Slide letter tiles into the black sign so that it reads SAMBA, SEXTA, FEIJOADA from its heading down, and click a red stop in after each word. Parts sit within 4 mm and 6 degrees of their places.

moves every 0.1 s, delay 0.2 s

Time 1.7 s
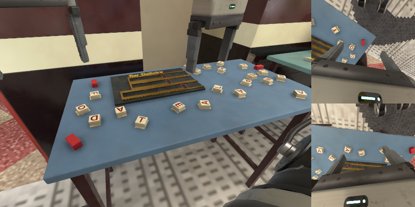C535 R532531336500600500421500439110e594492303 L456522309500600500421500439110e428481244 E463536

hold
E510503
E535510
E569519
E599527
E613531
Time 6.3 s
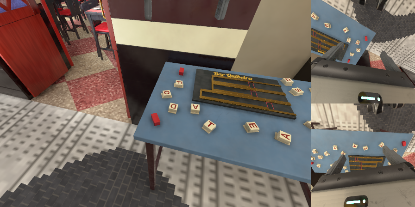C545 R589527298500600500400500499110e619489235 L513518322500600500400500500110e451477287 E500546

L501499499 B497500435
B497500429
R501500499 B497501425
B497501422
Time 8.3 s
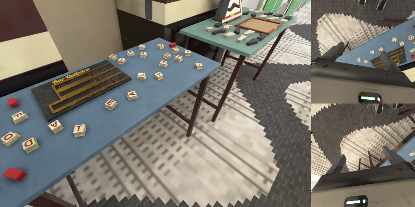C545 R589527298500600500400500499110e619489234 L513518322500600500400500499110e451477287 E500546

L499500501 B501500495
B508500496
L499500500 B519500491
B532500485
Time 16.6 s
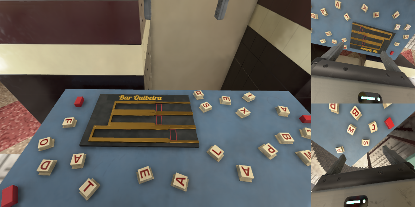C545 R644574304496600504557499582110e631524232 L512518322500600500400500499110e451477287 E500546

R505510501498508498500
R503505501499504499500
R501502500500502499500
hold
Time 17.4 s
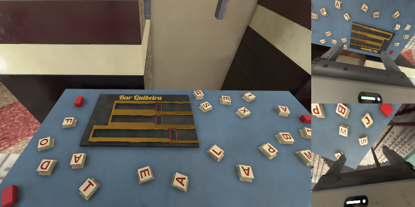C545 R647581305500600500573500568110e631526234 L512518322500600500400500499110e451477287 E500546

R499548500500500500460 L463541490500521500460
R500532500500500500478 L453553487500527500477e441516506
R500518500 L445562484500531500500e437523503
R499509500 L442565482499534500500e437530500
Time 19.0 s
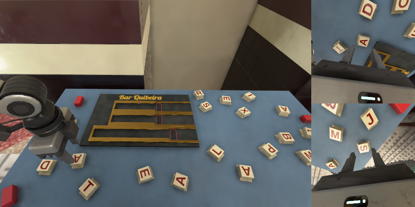C545 R647601305500600500573500569048e631528237 L441600300500600500489500599048e380521269 E500546

L499500500
hold
hold
hold
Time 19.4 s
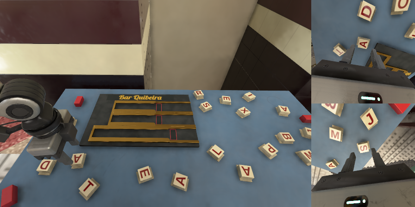C545 R647601305500600500573500569048e631528237 L440601300500600500491500600048e380522268 E500546

R501512500
R502523500
R501528500
R501524500
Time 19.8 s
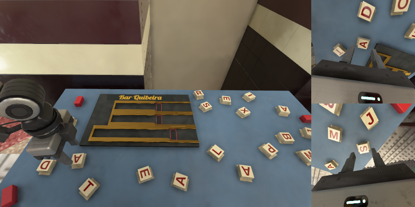C545 R647604305500600500573500569048e631529237 L440601300500600500491500600048e380522268 E500546

R500516500
R500507500500500500474
hold
hold
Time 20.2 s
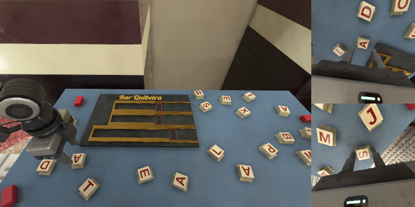C545 R648613305500600500573500569047e631531240 L440601300500600500491500600048e379522268 E500546

hold
R500498500
R500488500
R498478501
R490474504500499500500
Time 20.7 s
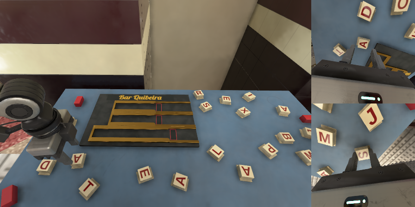C545 R648612305500600500573500569033e631531240 L440601300500600500491500600048e379522268 E500546

R478476508500497500500
R462482515500494500500
R450489519500491500500
R442495522500490500500
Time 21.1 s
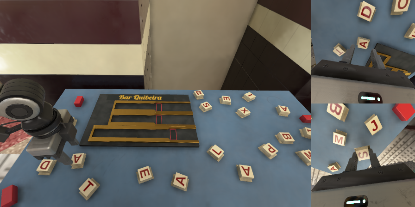C545 R641602307500600500571500571033e631529238 L440601300500600500491500600048e379522268 E500546

R440498522500490501500e498513524
R439501522500490501500e495514529
R439500523500490500500e492515535
R439501523500490500500
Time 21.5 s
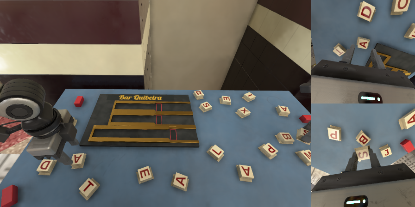C545 R616600316500600500559500580033e630534245 L440601300500600500491500600048e380522268 E500546

R440500523500490501500
R440500522500490501500
R439500522500490500500
R439500523500490500500
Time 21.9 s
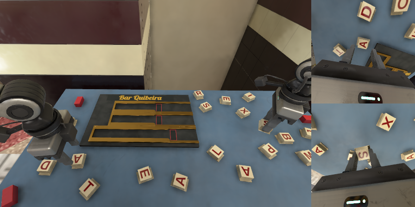C545 R590601326500600500547500588033e626541260 L440602300500600500491500600048e380522268 E500546

R439500523500490500500
R440500522501490500500
R440500522501490500500
R439500522500490501500
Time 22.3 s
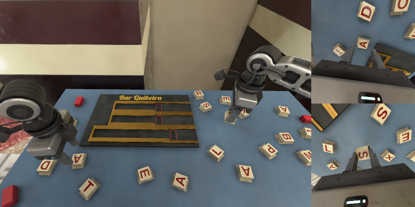C545 R564600335500600499533501594033e614548279 L440602300500600500491500600048e380522268 E500546

R439500523500490500500
R440500523501490500500
R440500522501490500500
R443500521501490501500
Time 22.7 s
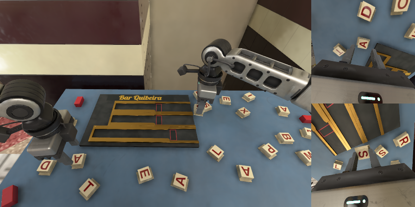C545 R538601345500600499519501598033e594551296 L440602300500600500491500600048e380522268 E500546

R447500520501491501500
R458503516501493500500
R469506512501495500500
R483510507500497501500
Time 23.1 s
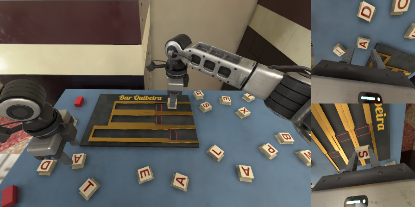C545 R514601353500600500505500600033e571549305 L440602300500600500491500600048e380522268 E500546

R492513504
R498515501
R499513500
R500508500
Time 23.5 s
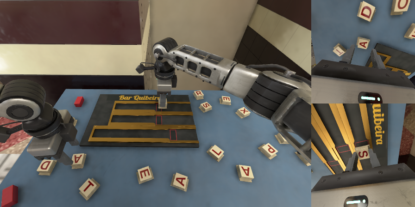C545 R507605356500600500501500600033e560549307 L440602300500600500491500600048e380522268 E500546

R500504500
hold
hold
hold
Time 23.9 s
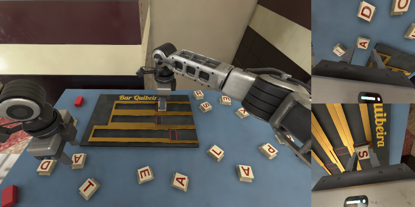C545 R507608356499600500501500600033e560551306 L440602300500600500491500600048e380522268 E500546

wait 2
R503499500500499499500
R506499500
R507498500
R507498499
hold
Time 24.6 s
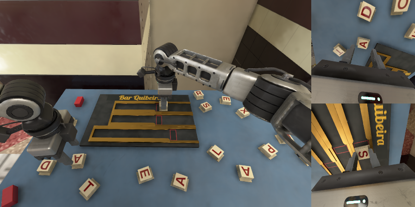C545 R509608356500600500500500600033e560551306 L440602300500600500491500600048e380522268 E500546

hold
R500500500
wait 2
R500502500
R500505500
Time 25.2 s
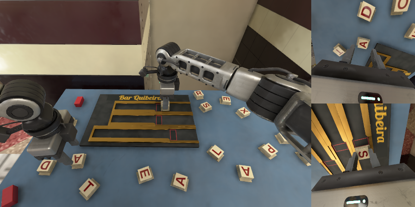C545 R510608356500600500500500600033e562551306 L440602300500600500491500600048e380522268 E500546

R500506500
R500506500
R500505500
hold
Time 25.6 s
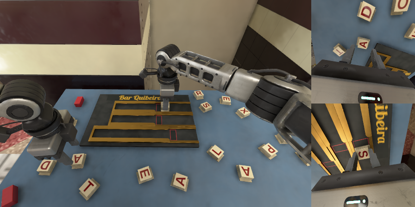C545 R510609356500600500500500600033e562551306 L440602300500600500491500600048e380522268 E500546

R500500500
R500500500500500500500
hold
hold
hold
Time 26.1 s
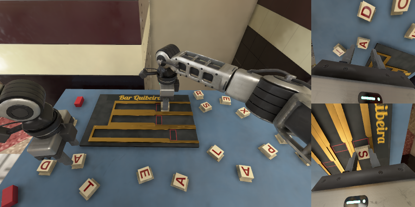C545 R510609356500600500500500600033e562551306 L440602300500600500491500600048e380522268 E500546

hold
R500501500500500500515
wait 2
R499501500
R498502500
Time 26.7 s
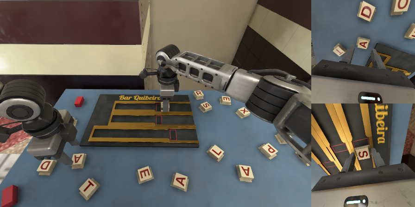C545 R510610356500600500500500600048e562551306 L440602300500600500491500600048e380522268 E500546

hold
hold
R500500500500500500474
hold
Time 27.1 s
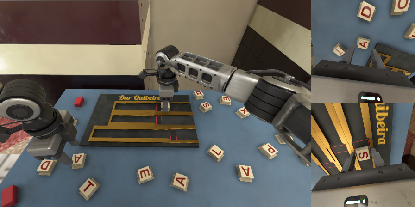C545 R510610356500600500500500600048e561552306 L440602300500600500491500600048e380522268 E500546

hold
hold
hold
R500497500
R500494500
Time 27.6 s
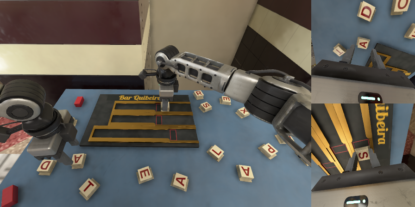C545 R510610356500600500500500600033e561552306 L440602300500600500491500600048e380522268 E500546

R500495500
R500498500
hold
hold
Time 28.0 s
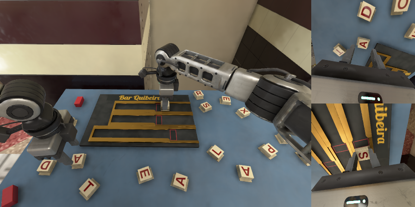C545 R510608356500600500500500600033e562551306 L440602300500600500491500600048e380522268 E500546

hold
R495500500
R491499500
R492499500
R496499500
R499499500
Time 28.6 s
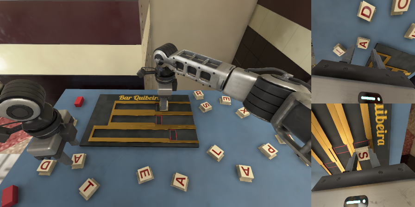C545 R508608356500600500500500600033e560551306 L440602300500600500491500600048e380522268 E500546

R499498500
R499499500
R500501500
hold
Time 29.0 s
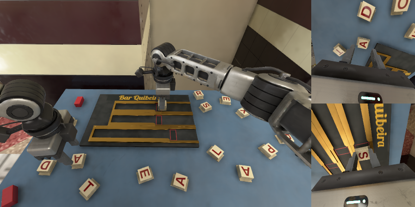C545 R507608356500600500500500600033e559550306 L440602300500600500491500600048e380522268 E500546

hold
hold
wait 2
R500502500
R500504500500501500500
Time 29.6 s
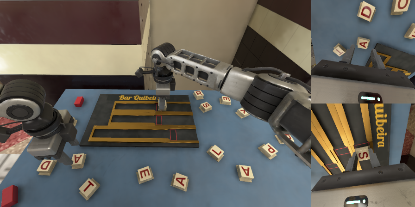C545 R507608356500600500500500600033e559550306 L440602300500600500491500600048e380522268 E500546

R500506500
R500506500
R499504500
hold
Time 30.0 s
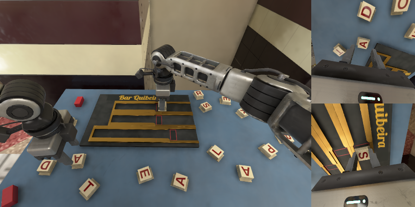C545 R507610356501600500501500600033e559551306 L440602300500600500491500600048e380522268 E500546

R500502500
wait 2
R499502500
R496502500
R494502500
R493502500
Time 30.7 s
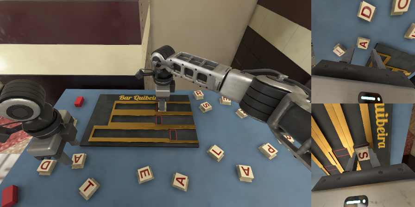C545 R507610356501600500501500600033e558551306 L440602300500600500491500600048e380522268 E500546

R494502500
R494502500
R493502499
R493502499
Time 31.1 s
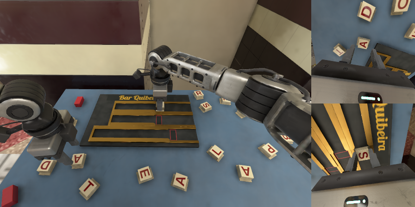C545 R504610356500600500501500600033e556551306 L440602300500600500491500600048e380522268 E500546

R494502500
R495502500
R496502500
hold
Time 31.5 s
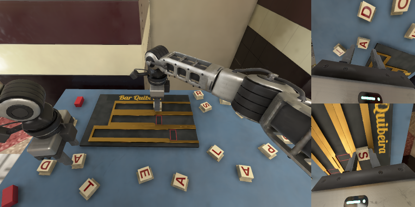C545 R502610356500600500501500600033e553551306 L440602300500600500491500600048e380522268 E500546

hold
hold
R495502500 L499511500
R490502500 L499522500e500514503
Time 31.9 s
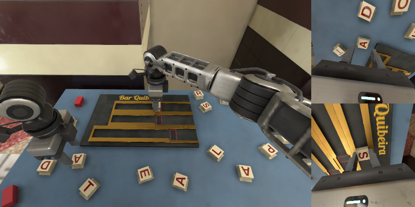C545 R501610356501600500501500600033e552551306 L440602300500600500491500600048e380522268 E500546

R487502500 L499527500
R488502500 L499524500
R492502500 L500515500
R497502500500500500515 L500507500500500500474
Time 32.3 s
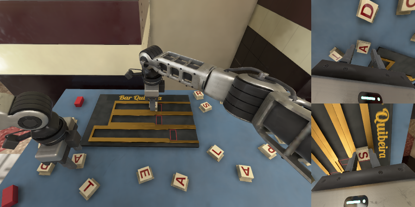C545 R497610356500600500501500600033e549550306 L439610300500600500491500600048e380526270 E500546

hold
R500501501
hold
R500498501 L500498500
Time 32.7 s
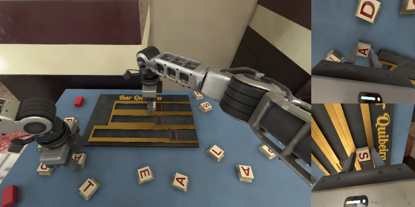C545 R495611356500600500501500600047e547550306 L439613300500600500491500600033e381528271 E500546

R500490500 L500488500
R501481499 L501478501500499500500
R510482496500499500500 L507475506500491500500
R522488491 L515477512500481500500
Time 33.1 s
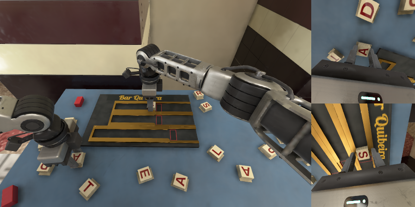C545 R495608356500600500501500600048e547549306 L439610300500600500490500600033e380527270 E500546

R539493485500498500500 L526482521500468500500
R551495479500497500500 L534488528500457500500e529490539
R559497475499497500500 L539495532500450500500
R560500474499497500500e564506480 L541498533500448500500
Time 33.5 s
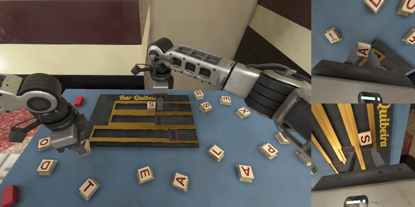C545 R507603351501600501498499600048e561549307 L447601307500600500456500590033e384524275 E500546

R561501474499497500500e560506475 L541500533500447500500
R561501474499497500500 L541500534501447499500
R561500474499497500500 L541500534501447499500e541502527
R561500474499497500500 L541500533500447500500e545502525
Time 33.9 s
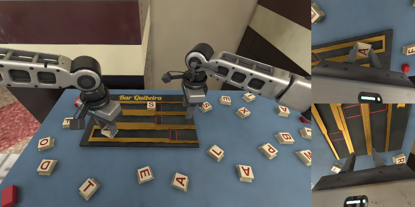C545 R533602340500600501494499600048e588551299 L465600321499600500406500534033e400522292 E500546

R561501475499497500500 L541500533500447500500e545502521
R561501475499497500500 L541500534501447500500
R561500475500497500500 L540500534501447500500
R561500474500497500500 L540501533501447500500
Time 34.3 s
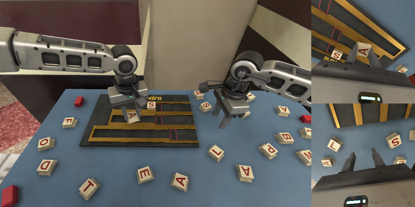C545 R559602330500600501490499599048e610548283 L482600335500600499409499458033e418523303 E500546

R561501474499497499500 L538500532501449500500
R560500475499497500500 L535501529501454500500e548508503
R560500475500497500500 L528503524501463500500e543507501
R560500475500497500500 L520506518501472500500e534507498
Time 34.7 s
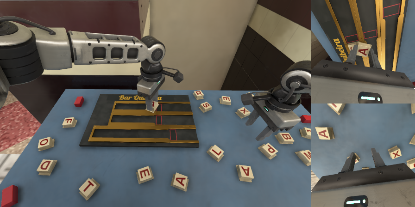C545 R585602319500600500485500599048e625542262 L499600349500600499464499407033e440528308 E500546

R557500476499497500500 L511511511501483500500e522509498
R552500478499498500500 L504514506501492500500
R542500482500498499500 L501515503
R532500487 L500512502
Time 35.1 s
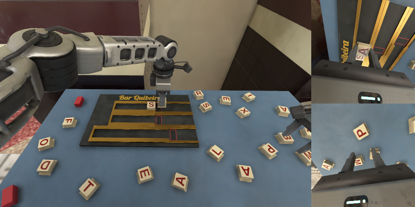C545 R610602309499600500481500598048e631532243 L507603355500600500499500400033e455531308 E500546

R518500492500499500500 L500509500
R508500497
R503500499 L499501500
hold
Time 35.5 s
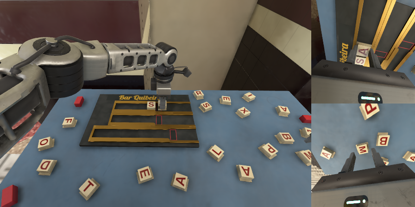C545 R622602304500600501479499598048e631527235 L507608356500600500500500400033e457534308 E500546

hold
hold
R500500500
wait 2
L500502500
L500504500
L500506500
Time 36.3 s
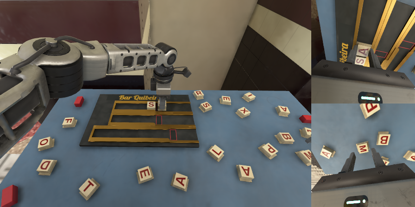C545 R622602304500600500479500598048e631527234 L507608356500600500500500400033e457534308 E500546

L500506500
L500504500
hold
hold
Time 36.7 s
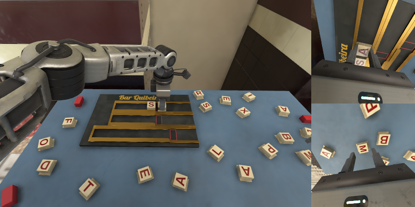C545 R622602304500600500479500598048e631527235 L507610356500600500500500400033e457536308 E500546

L494502500
R500502500 L487502500
R500511500 L481502501
R500520500500499500500 L478502501
